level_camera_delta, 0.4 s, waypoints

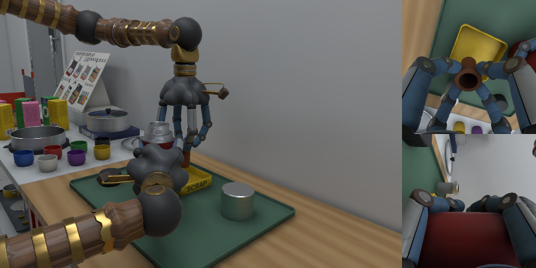R -97 257 721, -13 0 99, 69 -72 9, 24, tips 0 -23 171, 17 -1 170, -1 20 171, -16 1 171. L -39 248 797, 0 100 0, 36 0 -93, 42, tips 0 30 179, 31 0 179, 0 -31 179, -30 0 178. Camera 370, 1 27 96, 100 -4 0

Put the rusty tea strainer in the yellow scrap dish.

R500503500500500501484t497516491i479519488m519483490r516481490 L500502499500500500485t500486493i479500490m503522489r519499491
